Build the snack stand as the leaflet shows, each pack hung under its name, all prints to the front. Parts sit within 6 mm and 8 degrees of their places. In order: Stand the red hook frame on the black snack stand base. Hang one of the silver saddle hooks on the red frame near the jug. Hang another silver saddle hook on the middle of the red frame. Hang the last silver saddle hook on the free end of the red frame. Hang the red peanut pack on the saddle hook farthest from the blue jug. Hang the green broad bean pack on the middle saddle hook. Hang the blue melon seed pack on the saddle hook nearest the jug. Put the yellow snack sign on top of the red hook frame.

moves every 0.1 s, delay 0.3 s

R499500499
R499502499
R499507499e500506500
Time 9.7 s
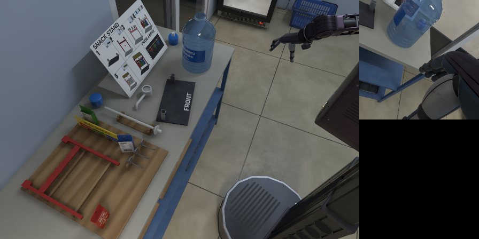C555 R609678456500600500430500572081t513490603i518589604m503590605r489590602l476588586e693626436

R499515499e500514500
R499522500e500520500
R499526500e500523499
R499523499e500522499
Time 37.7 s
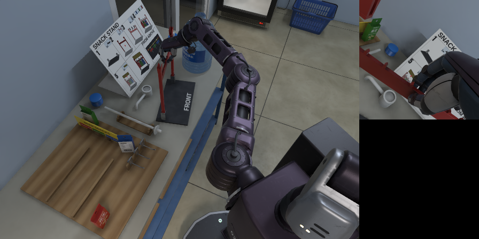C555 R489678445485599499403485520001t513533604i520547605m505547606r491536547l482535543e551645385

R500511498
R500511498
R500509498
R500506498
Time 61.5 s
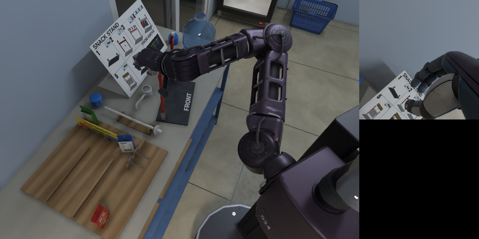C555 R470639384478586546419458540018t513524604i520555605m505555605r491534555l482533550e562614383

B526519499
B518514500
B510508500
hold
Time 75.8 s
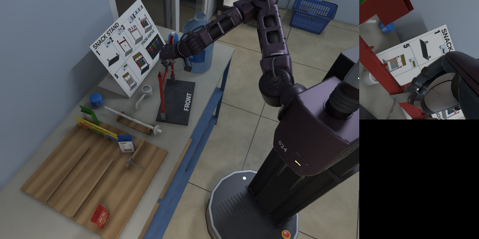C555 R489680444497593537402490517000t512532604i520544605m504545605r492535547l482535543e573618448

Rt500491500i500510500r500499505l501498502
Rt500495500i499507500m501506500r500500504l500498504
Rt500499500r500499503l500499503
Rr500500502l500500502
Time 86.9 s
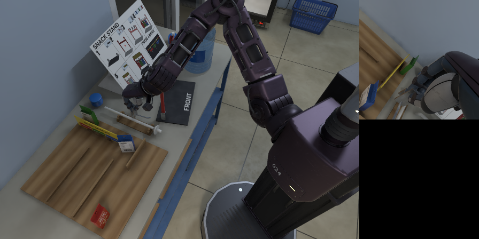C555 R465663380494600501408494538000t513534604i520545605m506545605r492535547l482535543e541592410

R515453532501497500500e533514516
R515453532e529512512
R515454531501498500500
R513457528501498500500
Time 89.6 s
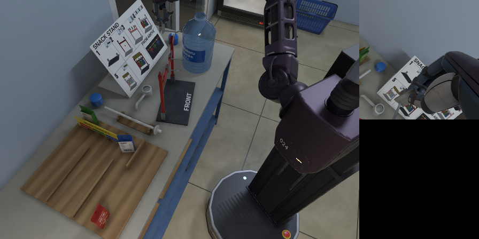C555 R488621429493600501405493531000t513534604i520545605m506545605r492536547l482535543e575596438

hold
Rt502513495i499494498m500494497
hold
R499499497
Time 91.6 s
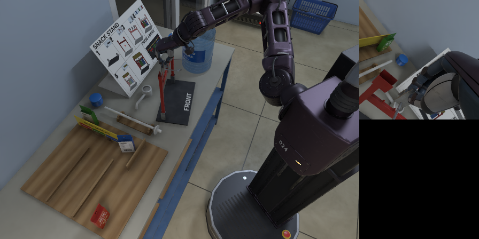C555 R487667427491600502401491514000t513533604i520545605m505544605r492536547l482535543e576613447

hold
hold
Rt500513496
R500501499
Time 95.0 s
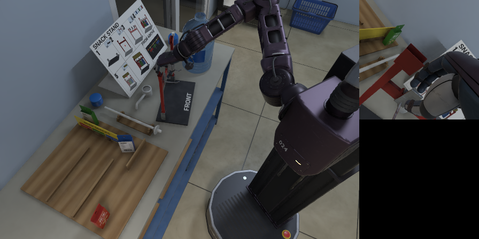C555 R487679427490600502401490513018t513524605i520555606m505555605r492534554l482533550e574617448

R501482498
R500488498
R500494499
hold
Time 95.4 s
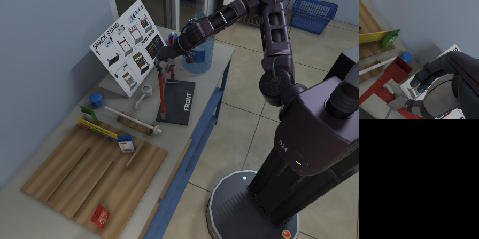C555 R487671427490600502401490513018t513524605i520555606m505555605r492534555l482533550e576613447

hold
hold
R497489491500502503500
R495478483501503507500
R493467473502505510500
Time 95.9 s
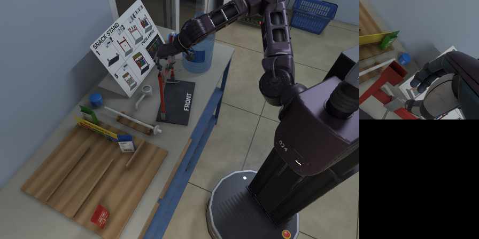C555 R487670427490600502401490513018t513524605i520555606m505555605r492534555l482533550e576613447

R491460468503506512500
R490456466504506514500
R490456465504506515500
R490456465503506514500e471496496
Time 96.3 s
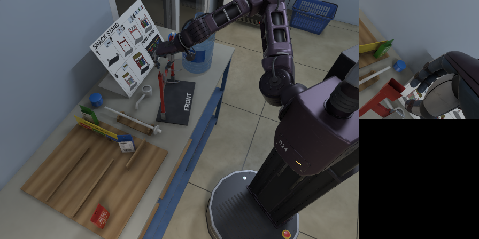C555 R485657418478597506404478519018t513524605i520555606m505555605r492534555l482533550e574612447

R490458467503506513500e472481489
R491464471503505512500e480469483
R494472476502503509500e489466480
R497484485501502505500e495478487
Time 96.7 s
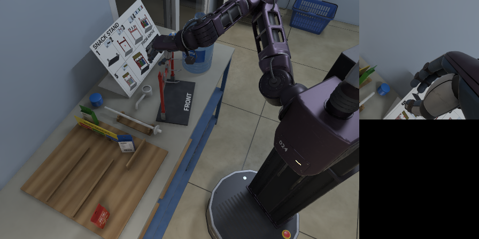C555 R480639405460591513413458526018t513524605i520555606m505555605r492534555l482533550e564609444

R499494494
R499500499500500501500
hold
hold
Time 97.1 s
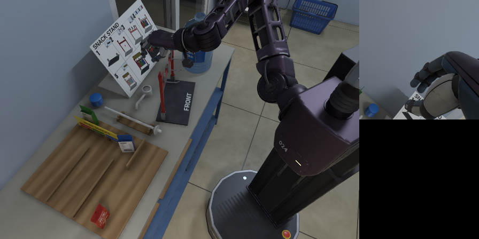C555 R478632399453587516418450528018t513524605i520555606m505555605r492534555l482533550e561600439

hold
hold
B501501500
B506504500
B516512500
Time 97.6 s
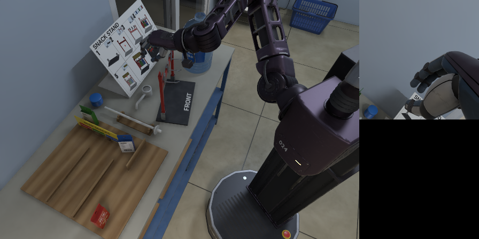C555 R478632399453587516418450528018t513524605i520555606m505555605r492534555l482533550e561600439

B528520500
B538528501
B545533501
B550536501
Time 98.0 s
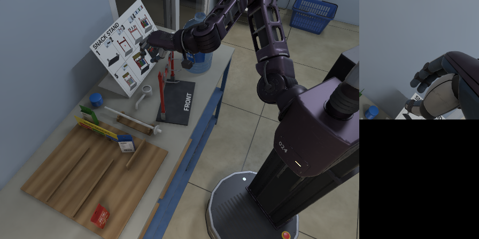C555 R477632396452587516418450528018t513524605i520555606m505555605r492534555l482533550e557600432

B551537500
B548535500
B542531500
B534525501
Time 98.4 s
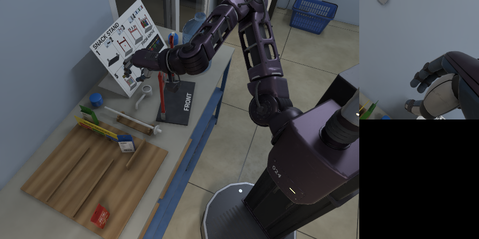C555 R466632372453587516418450527018t513524605i520555606m505555605r492534555l482533550e547600409

B523517501
B512508500
hold
R503499502
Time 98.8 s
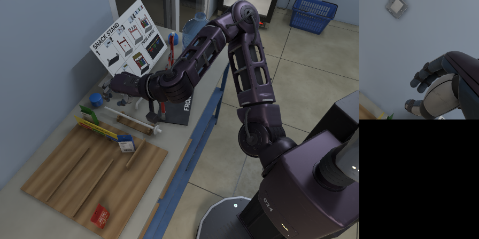C555 R456632352453587516418450527018t513524605i520555606m505555605r492534555l482533550e539600392

hold
hold
hold
hold
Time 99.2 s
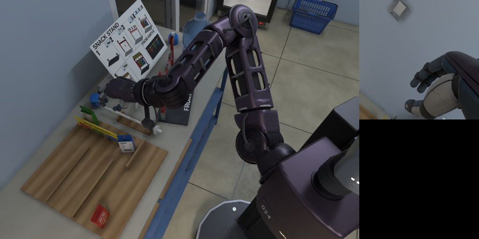C555 R456632352453587516418450528018t513524605i520555606m505555605r492534555l482533550e539600392

hold
R497509492499500498500t500498500i500502500m500502500e494491493
R493520483498500495500t500496500i500504500m500504500e485480483
R488531474497500493500e475474474
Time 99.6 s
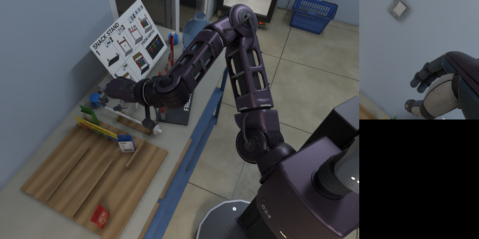C555 R456632351453587516418450527018t513524605i520555606m505555605r492534555l482533550e539600392

R485538469496499491500m500502500e464481472
R483542468495499490500e456495476
R483543467495499490500
R484543468495500491500
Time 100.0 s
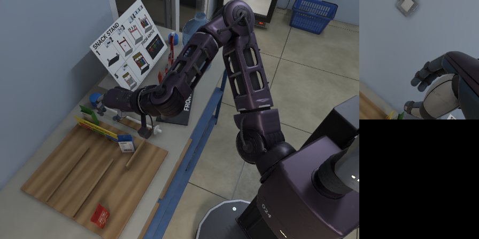C555 R453641344459590513414457529025t513521605i520558606m505559605r492534555l482533550e529591382

R484542468495500491500
R484542467495499490500
R484542467495499490500
R484543467495499491500
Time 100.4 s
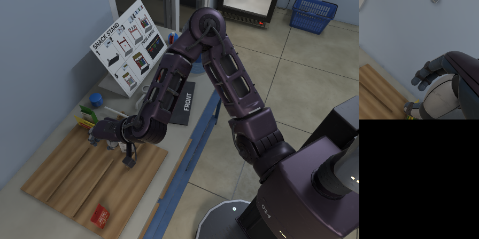C555 R447659331473596508409472531026t513521604i520559606m505559605r492534555l482533550e509594372

R485542468495499491500
R485541469495499491500
R486540472495500492500
R490537479496500495500
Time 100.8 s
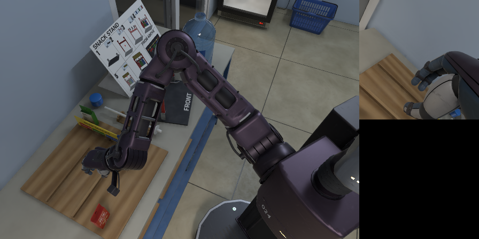C555 R441677318487599501406487532026t513521604i520559606m505559605r492534555l482533550e494600358

R494533486498499497500
R497525493499499499500
R500518498
R501509500
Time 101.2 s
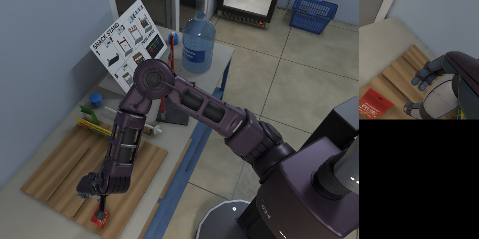C555 R436694307497600496405499532026t513521604i520559606m505559605r492534555l482533550e485609347

hold
hold
hold
hold
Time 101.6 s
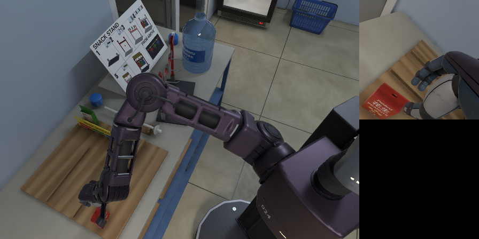C555 R436701306498600496405500531026t513521604i520559606m505559605r492534555l482533550e483612346

hold
R502498500
hold
hold
R501499500
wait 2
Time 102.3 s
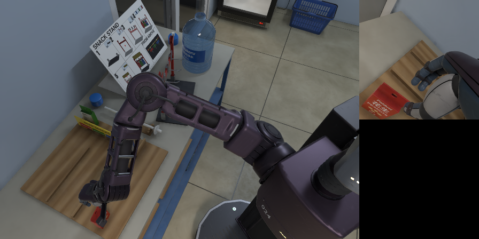C555 R436700307498600496405499531026t513521604i520559606m505559605r492534555l482533550e483612346

R501503500
R500506499499500500500
R500509499
R500511499
R500512499
R501511499
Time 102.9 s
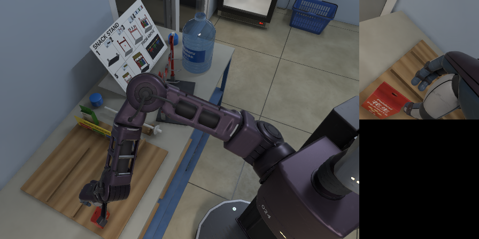C555 R435703306498600495405500531026t513521604i520559606m505559605r492534555l482533550e483613346

R501509500
R501507500500501500500
R501504500
R501501500500500500500
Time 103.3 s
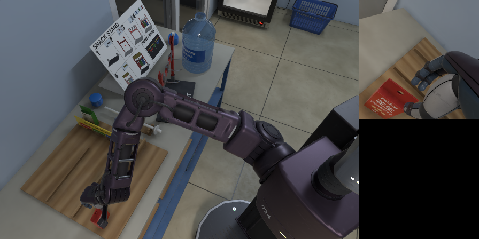C555 R435707306498600495405500531026t513521604i520559606m505559605r492534555l482533550e481616345

hold
hold
hold
Rt500506500i500494500m500495500
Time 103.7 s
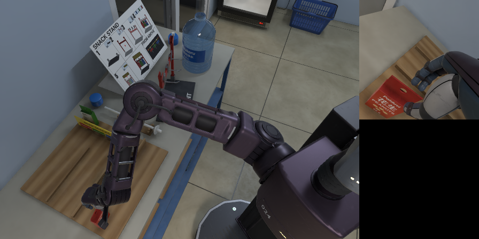C555 R435708306498600495405500532026t513521604i520559606m505559605r492534555l482533550e481617345

hold
Ri500494500m500495500
Rt500505500i500493500m500495500
Rt500504500i500494500m500495500
Rt500504500i500493500m500495500
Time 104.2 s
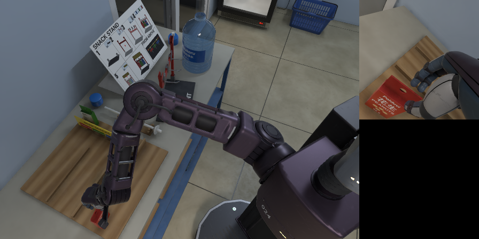C555 R435708307498600495405500532016t513525605i520554606m505555605r492534555l482533550e481617345

Rt500505500i500493500m500494500
Rt500505500i500494499m500494500
Rt500505500m500494500
Rt500502499i499497499m500499499
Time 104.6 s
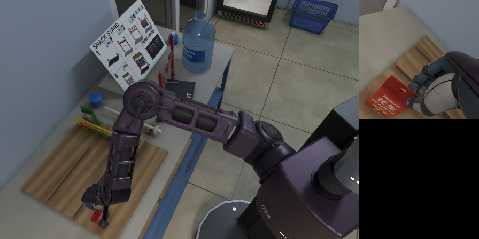C555 R435708307498600495405500532006t513530605i520547606m505549605r492534555l482533550e481617345

Rt501507497i499496499m500498498l500500499
R501500499t501512495i498494498m499496497r500500498l500500498
Rt502514495i498493497m499494497l501500498
Rr500500497l501500498
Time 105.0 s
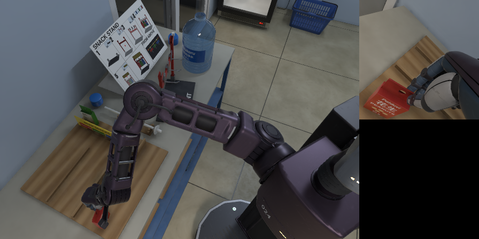C555 R435708307498600495405500532000t513532605i520543606m506545606r492534555l482533550e481617345

Ri498493497l501500498
Rm500494497r500500498
Rr500500498l500500498
hold
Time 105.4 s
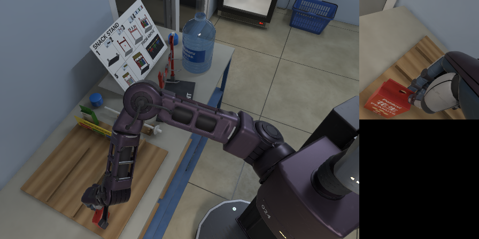C555 R435709306498600495405500532000t512533604i520542605m505545605r492534553l483533548e481617344

R501495500r500500498l500500498
R501489500
R502477500r500500498l500501498
R501463499
R501452499
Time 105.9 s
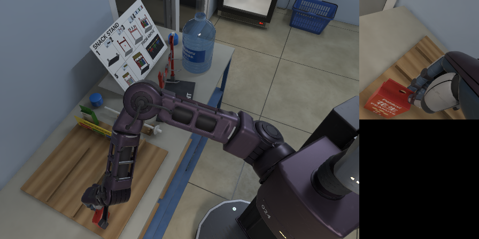C555 R435707307498600495405500532000t513533604i521542605m506545605r492533550l482533545e481616345

R501446499r500501499l500501499
R504445499e518476515
R508446498e517482518
R517453496500499500500e517484517
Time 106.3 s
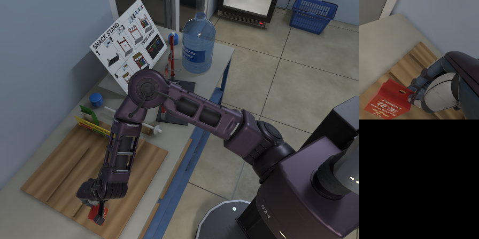C555 R435689306498600495405500532000t513533604i521542605m506545605r492534548l482534543e487606349

R529462493501498501500r499501499
R541471490501498502500
R549477488501497502500e520479505
R553480488501497501500e521477502
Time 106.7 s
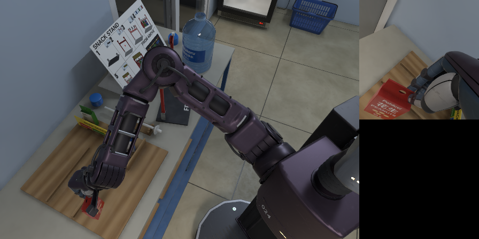C555 R442670305497600495405499530000t513533604i521542605m506545605r492535548l482535543e494598356

R554481488501497501500
R549483489500497501500
R541486491500498501500
R527491494
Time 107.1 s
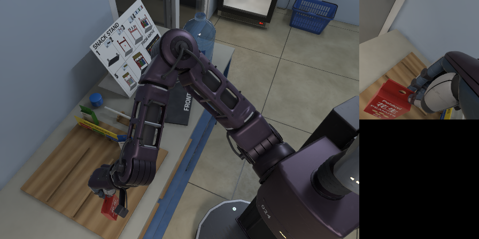C555 R459662302495600495404496527000t513533604i521542605m506545605r491535547l482535543e502590357

R513496496501499500500
hold
hold
hold
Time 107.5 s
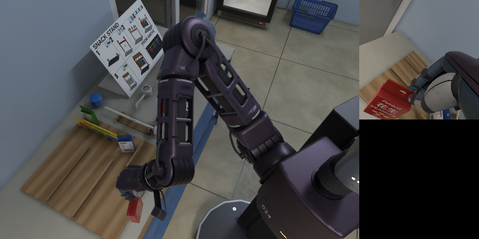C555 R474657299493600495403495525000t513533604i521542605m506545605r491535547l482535543e507585356

hold
R501500498
hold
R501500498
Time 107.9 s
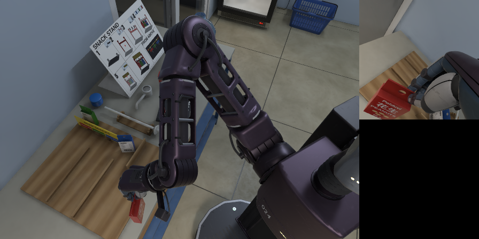C555 R474657299494600496403495524000t513533604i521542605m506545605r491535547l482535543e507585356

hold
R501500499
hold
hold
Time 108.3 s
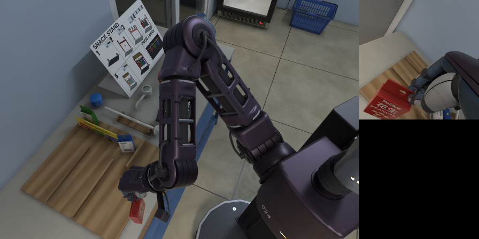C555 R474657299494600496403495524000t513533604i521542605m506545605r491535547l482535543e507584355

B495498500
Rt503513495r500501500 B487494500
B478489500
B470484500
